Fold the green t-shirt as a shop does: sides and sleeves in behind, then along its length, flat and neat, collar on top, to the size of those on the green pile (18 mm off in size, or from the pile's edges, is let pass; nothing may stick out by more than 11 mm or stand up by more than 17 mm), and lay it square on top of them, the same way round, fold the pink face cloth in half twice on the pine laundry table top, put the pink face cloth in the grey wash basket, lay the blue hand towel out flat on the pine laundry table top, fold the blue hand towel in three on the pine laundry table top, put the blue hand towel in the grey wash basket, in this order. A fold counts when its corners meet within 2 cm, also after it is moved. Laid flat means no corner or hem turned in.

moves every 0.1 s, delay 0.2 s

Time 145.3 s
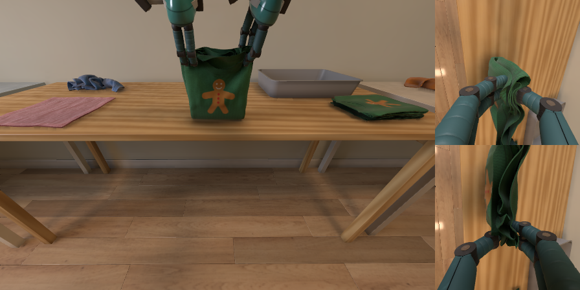C535 R519509365483587547490451587001t500489647i512508647m488507648e575487288 L482508364500588548499452588004t500512646i512493648m488490647e434432285 E500534

R500482504495500500500 L500483504495500500500
R500483504495500500500 L500484504495500500500
R500485503496501500500 L500485503496500500500
R500487502496500500500 L500487503496500500500
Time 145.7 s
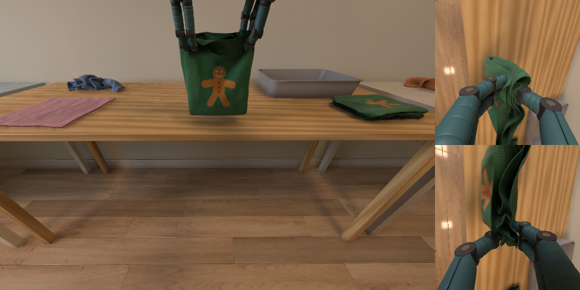C535 R519501366483590540490458590001t500489647i512507647m488507648e570478290 L482501365500591541499459591004t500512646i512493648m488490647e436433285 E500534

R500489502497500500500 L500488502497500500500
R500491502498500500500 L500491501498500500500
R500493501498500500500 L501493501498500500500
R500494500 L501494501
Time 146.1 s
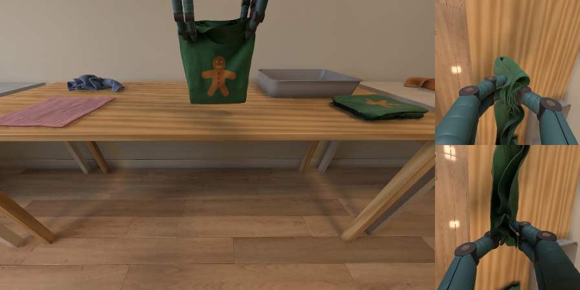C535 R519496367483592535490463593001t500489647i512507647m488507647e567473291 L482495366500593536500464593004t500512646i512492648m488490647e438433286 E500534

R500497500499500500500 L500497501
hold
hold
hold
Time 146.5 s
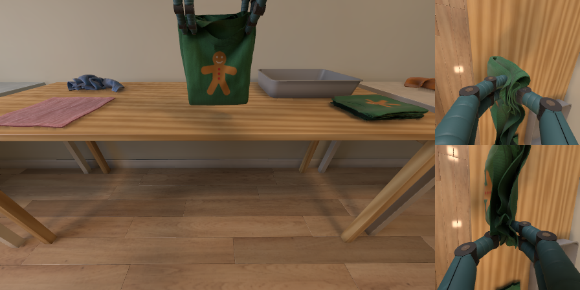C535 R519494367483593533490465593001t500489647i512507647m488507647e566471292 L483493367500594534500466594004t500512646i512492648m488490647e439433286 E500534

hold
hold
hold
hold
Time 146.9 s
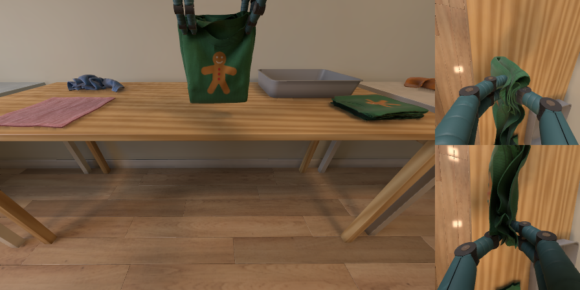C535 R519494367483593533490465593001t500489647i512507647m488507647e566471292 L483493367500594535500465594004t500512646i512492648m488490647e439433286 E500534

hold
hold
hold
hold
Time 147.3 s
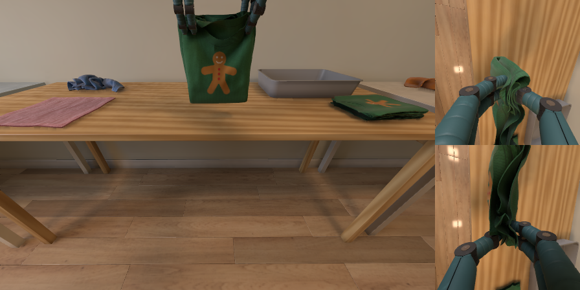C535 R519494367483593533490465593001t500489647i512507647m488507647e566471292 L483493367500594535500465594004t500512646i512492648m488490647e439433286 E500534

hold
L500500500499500500500
hold
hold
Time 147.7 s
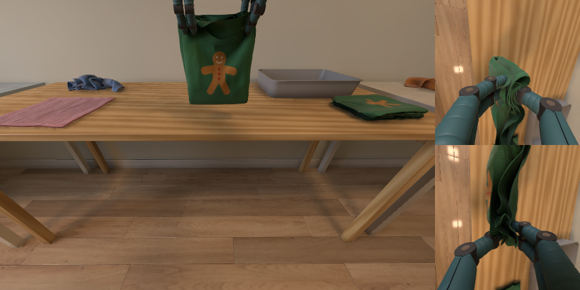C535 R519494367483593533490465593001t500489647i512507647m488507647e566471292 L482493367500594534500466594004t500512646i512492648m488490647e440434286 E500534

hold
hold
hold
hold
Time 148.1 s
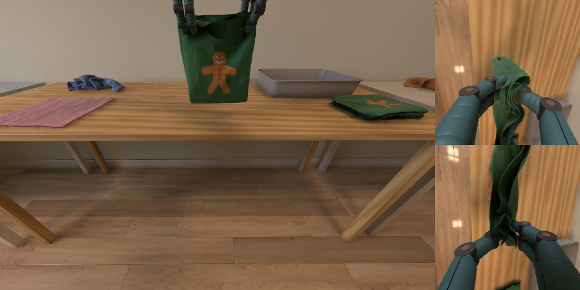C535 R519494367483593533490465593001t500489647i512507647m488507647e566471292 L483493367500594534500466594004t500512646i512492648m488490647e440434286 E500534

hold
R501499499 L501499497500499500500
R503499497499499500500 L503499495500498500500
R505498496499497500500 L504498493499497500500
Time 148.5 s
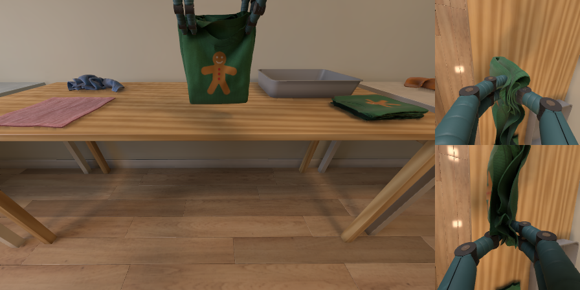C535 R519494367483593533490465593001t500489647i512507647m488507647e566471292 L483494367500594534499466594004t500512646i512492648m488490647e440433286 E500534

R505498495499497499500 L505498491499497500500
R506498494499497499500 L506497490499497500500
R507498493498496500500 L507497489498496500500
R508497493498495500500 L509497486498495499500
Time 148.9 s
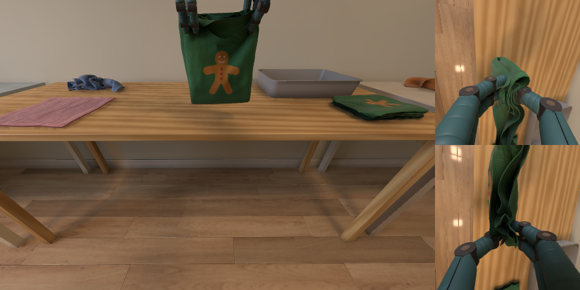C535 R520494365483593531487467593001t500489647i512507647m488507647e568471291 L485493363499594533496467594004t500512646i512492648m488490647e440431285 E500534

R509497492498495499500 L510497484498495499500
R510497490497495499500 L510496483498495499500
R510496490497494499500 L511496482497494499500e506489495
R511496489497493499500 L512496481497493499500
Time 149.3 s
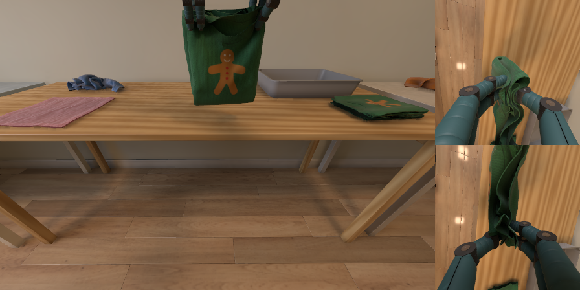C535 R524492362481594527479469593001t500489647i512507647m488507647e572472291 L489491357498595530488470595004t500512646i512492648m488490647e441428283 E500534

R512496487497493499500e514499498 L514496479497493500500
R513495486497493499500e518495497 L515496477497493499500
R514495486497492499500e519492496 L516496476497492499500
R514495485497492499500e519491495 L517494474496491499500
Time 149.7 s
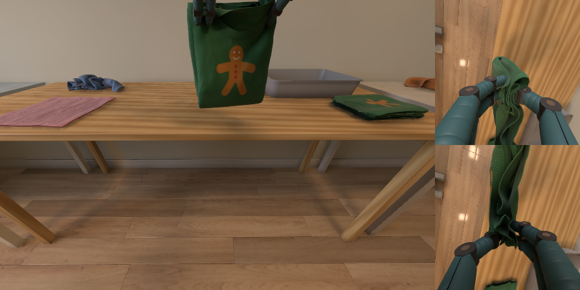C535 R529490357480596521470474592001t500489647i512507647m488507647e578470290 L494489348496597526479474594004t500512646i512492648m488490647e444423281 E500534

R514496484496492499500e518491494 L518495473496491499500
R515496484496491499500e518490494 L518496474496491499500
R514495484496491499500e518489494 L518496474496491499500
R514496484496491499500e518490493 L518496474496491499500
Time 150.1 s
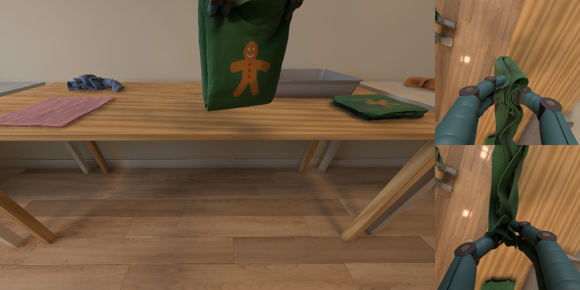C535 R536488350479597514458479588001t500489647i512507647m488506647e586467288 L502487336494598520466479592004t500512646i512492648m488490647e448419279 E500534

R514497484496491499500e517490493 L518497474497491499500
R514496484497491499500e516489492 L519496474497491499500
R513497483496491499500e515489492 L518497474496492499500
R513497483496491499500e515489491 L519497474496491499500
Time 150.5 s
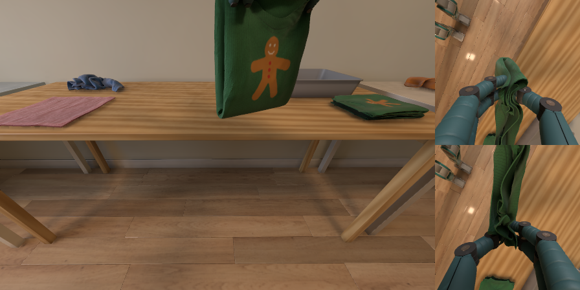C535 R542487342480598506446484583001t500489647i512507647m488506647e594462285 L510486325494599515453484587003t500512646i512492648m488490647e453416276 E500534

R513499484496491499500e515490491 L518499475496491499500
R513498483497491498500e514488491 L519497475497491498500
R513498483497492497500e513488491 L519498475498491497500
R512497483498491497500e513487490 L519498475498491497500
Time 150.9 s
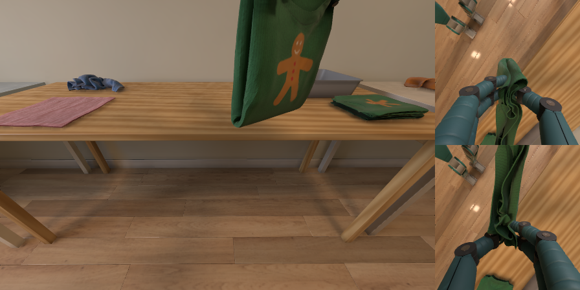C535 R548486335481598498435489575001t500489647i512507647m488506647e601457281 L519485313494599508442490581003t500512646i512492648m488490647e458414273 E500534

R512499482498491497500e513488490 L519499475497491497500
R513497483498491497500e512488489 L519498475498491497500
R513498483497491497500e511487489 L519498475498491497500
R512498482497491497500e510487489 L520498474498491497500
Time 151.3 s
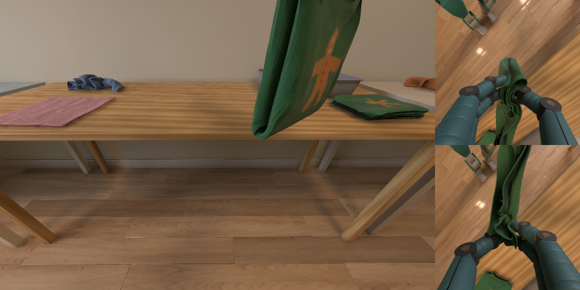C535 R553485327486599493425494566001t500489647i512507647m488506647e607452276 L527484302497600504431495572003t500512646i512493648m488490647e462411270 E500534

R511499482497491497500e510488488 L520499475497491497500
R511497482498491497500e510486487 L520497476498492497500
R512499482498492497500e510489488 L519499476498491497500
R511499483497492497500e509489488 L519500476498491497500
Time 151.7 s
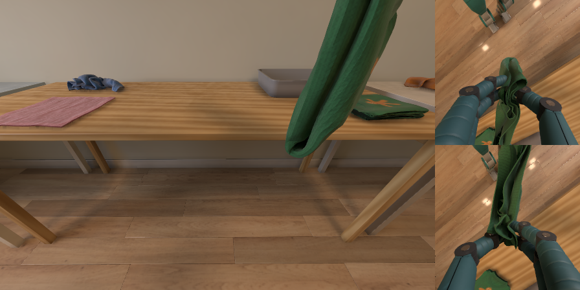C535 R559484319492599488416500555001t500489647i512507647m488506647e611446271 L536483291501600501422501562003t500512646i512493648m488490647e467409266 E500534

R510499483497492498500e507488489 L519499477498492497500
R510499484498492498500 L518498479498492497500
R509499485498492497500 L517499480498493497500
R508500486498493497500 L516500482498493497500
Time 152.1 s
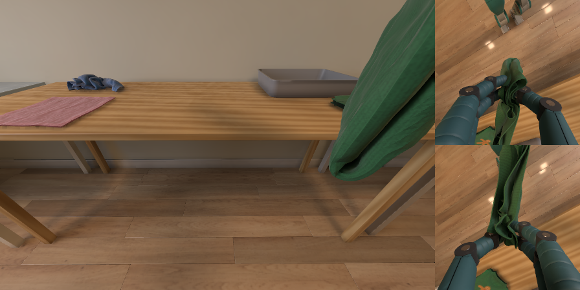C535 R564483310498599483410506542001t500489647i512507647m488506647e615441266 L546482279506600498414506550003t500512646i512493648m488490647e472407263 E500534

R507500487498494498500 L514499484498494498500
R507499488499495498500 L513499485498495498500
R507499489499495498500e505495492 L513500486499495498500
R505500490499495499500e504493492 L511500487499495498500
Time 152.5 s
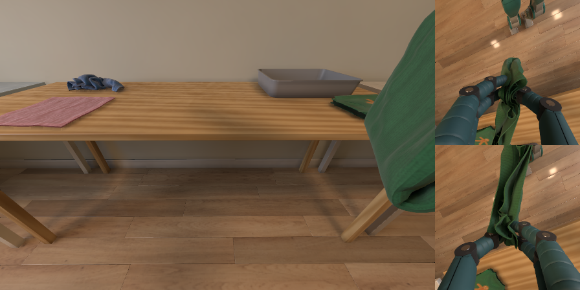C535 R568483304503598481406510533000t500489647i512507647m488506647e617441263 L552482272510599496410511542003t500512646i512493648m488490647e476407260 E500534

R504500491498496499500e503493493 L510500488499496498500
R504500493499497499500 L508500491499496499500
R504500494499497499500 L507500493499497499500
R503500495499497499500 L506500494499498499500
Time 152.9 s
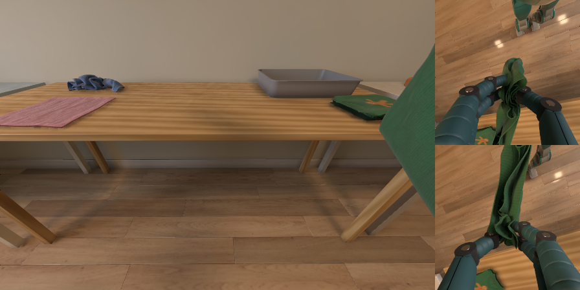C535 R570483301506598480405512528000t500489647i512507647m488506647e619439260 L557482267512599496408513536003t500512646i512493648m488490647e479406257 E500534

R502500496 L504500494500498499500
R501500498500499499500 L502499497
L501499499
R500500500
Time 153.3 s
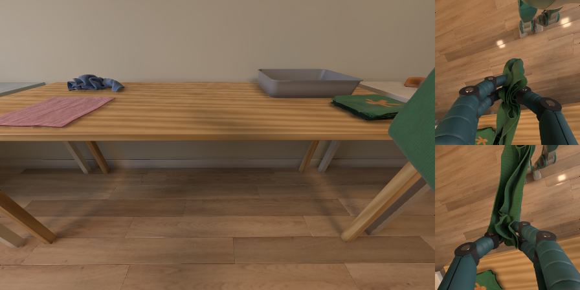C535 R571483299508597479404513524000t500489647i512507647m488506647e620439259 L559482264514599496407514533003t500512646i512493648m488490647e480406256 E500534

hold
hold
hold
B501498501
B502495502
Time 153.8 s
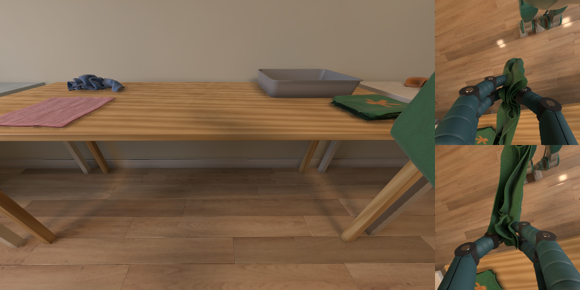C535 R571483299509597479404514524000t500489647i512507647m488506647e620439259 L559482264514599496407514533003t500512646i512493648m488490647e480406256 E500534

B502493502
B503492503
B504490504
B504488505
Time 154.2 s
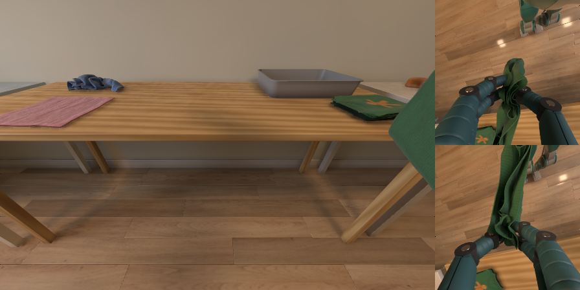C535 R571483299509597479404514524000t500489647i512507647m488506647e619439259 L559482264514599495407514533003t500512646i512493648m488490647e480406256 E500534

B504486505
B505484506
B506482507
B507481507
